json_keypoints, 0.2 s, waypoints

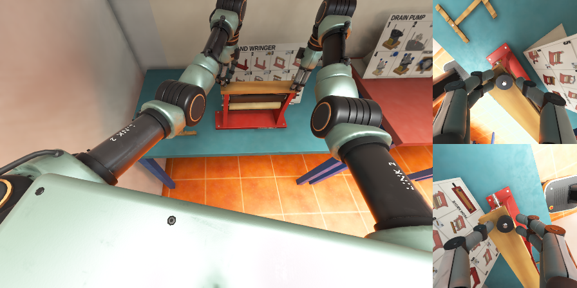R 693 -205 257, 0 0 -100, -98 17 0, 37, tips 0 -28 146, 12 26 146, -12 26 146. L 667 75 258, 0 0 -100, 90 -44 0, 37, tips 0 28 146, 12 -26 147, -12 -26 147. Base. Camera 121 12 692, 48 9 -88, 19 -98 0
{"right": {"points": [692.9, -205.6, 377.4, 720.9, -210.3, 257.4, 664.8, -200.4, 257.4], "thumb": [0.0, -27.8, 145.7], "index": [11.5, 26.3, 146.4], "middle": [-11.5, 26.1, 146.2]}, "left": {"points": [667.4, 75.3, 377.9, 692.7, 62.9, 257.8, 641.4, 87.8, 257.9], "thumb": [0.0, 27.7, 145.9], "index": [11.5, -26.4, 146.8], "middle": [-11.5, -26.4, 146.5]}, "base": [0.0, 0.0, 0.000]}

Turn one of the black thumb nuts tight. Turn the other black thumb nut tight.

{"right": {"points": [692.9, -205.8, 377.4, 716.2, -209.9, 257.3, 669.3, -201.3, 257.4], "thumb": [0.0, -23.5, 145.7], "index": [11.5, 21.3, 146.4], "middle": [-11.5, 22.6, 146.2]}, "left": {"points": [666.8, 75.2, 377.8, 687.7, 65.1, 257.9, 646.1, 85.6, 257.8], "thumb": [0.0, 21.5, 145.9], "index": [11.5, -21.9, 146.8], "middle": [-11.5, -21.4, 146.5]}, "base": [0.2, -0.2, 0.000]}
